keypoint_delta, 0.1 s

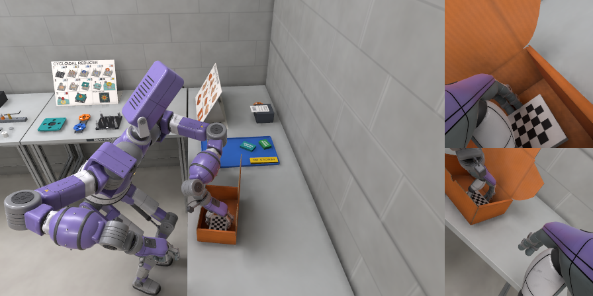R -212 940 569, 0 100 0, 97 0 26, 96, tips 15 -12 123, 24 106 124, 6 106 126, -10 40 66. L -12 1070 818, 0 100 0, -99 0 10, 70, tips 15 -4 124, 24 -89 125, 6 -89 125, -10 -43 55. Base. Camera 1093, 0 62 78, 100 0 0

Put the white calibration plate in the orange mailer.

R500500500t500500500i500499500m500500500r500500501 L500505501514501497485501500t501481499i499509500m500509499r500500500
